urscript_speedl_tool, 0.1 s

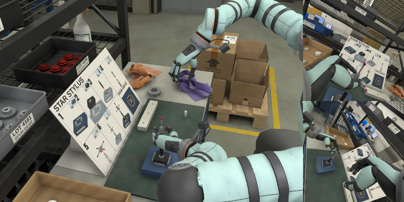R 97 506 806, 0 100 0, -95 0 -33, 28, tips 12 19 104, 20 59 105, 6 60 105. L 22 607 677, -12 28 95, 99 0 12, 10, tips 13 -23 104, 13 -55 105, 6 -37 62. Base. Camera 1649, -1 59 81, 100 2 0

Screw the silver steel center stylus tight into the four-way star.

speedl(in_tool([0.000, 0.000, 0.000, 0.00, 0.00, 0.00]), a=5) # right
rq_move(166) # right
set_thumb([0.000, 0.000, 0.000]) # right
set_index([0.000, 0.000, 0.000]) # right
set_middle([0.000, 0.000, 0.000]) # right
speedl(in_tool([0.000, 0.000, 0.000, 0.00, 0.00, 0.00]), a=5) # left
rq_move(228) # left
set_thumb([-0.011, -0.024, 0.000]) # left
set_index([-0.007, 0.028, 0.000]) # left
set_middle([0.000, 0.000, 0.000]) # left
set_base([0.000, 0.000, 0.00])
